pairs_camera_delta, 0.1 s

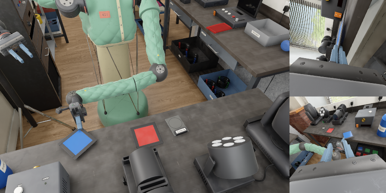R -528 -174 877, 74 66 -13, -63 63 -46, 34. L -307 151 940, 36 67 -65, 2 69 72, 3. Camera 788, -2 -70 -72

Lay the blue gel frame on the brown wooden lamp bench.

R: position x=+0 y=+0 z=+0 | L: position x=+1 y=+8 z=+5 rotation rx=+0.1 ry=+0.0 rz=+0.1 grip=-3
